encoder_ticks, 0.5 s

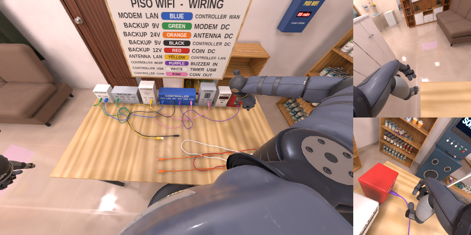R joints 88 86 -113 106 -126 93 -28, 368 -578 96, 15 -9 -98, -52 -86 0, 12, tips 17 28 106, 17 67 108, 7 44 73, -10 40 65, -22 39 58. L joints 91 80 -107 130 -139 93 -35, 444 419 174, 35 -4 -93, -11 -99 0, 22, tips 14 -28 124, 23 -65 125, 7 -66 125, -10 -40 66, -22 -39 59. Torso joints 723. Base. Head -26 54. Camera 115 -31 625, 53 -25 -81, -44 -90 0
3049,3024,760,3258,619,3101,1733,12,17,28,106,17,67,108,7,44,73,-10,40,65,-22,39,58,3084,2963,835,3531,466,3112,1645,22,14,-28,124,23,-65,125,7,-66,125,-10,-40,66,-22,-39,59,723,0,0,2048,1753,2666

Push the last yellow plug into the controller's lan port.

3050,3030,763,3274,620,3112,1739,13,17,27,108,17,68,111,6,44,76,-10,40,65,-21,39,59,3084,2963,835,3531,466,3111,1645,22,15,-28,124,23,-65,125,7,-66,125,-10,-40,66,-21,-39,58,723,0,0,2048,1754,2666
